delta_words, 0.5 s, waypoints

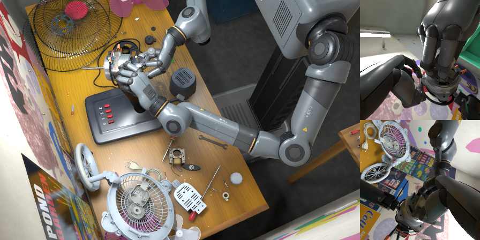R -94 976 579, -95 28 -11, 12 1 -99, 29, tips 15 24 123, 26 70 125, 6 70 126, -14 43 57. L -146 952 525, -83 38 41, 21 89 -40, 6, tips 17 -32 108, 26 -65 111, 6 -44 75, -13 -41 66. Base. Camera 1384, 3 93 38, 100 -4 0

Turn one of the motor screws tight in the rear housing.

R right 1 up 1 away 1 tipaway 0 close 15t511556466i497466486m500466482r500500500 L right 1 near 1 tipaway 0 close 2t500500500i500504498m500500500r500500500 B500500500
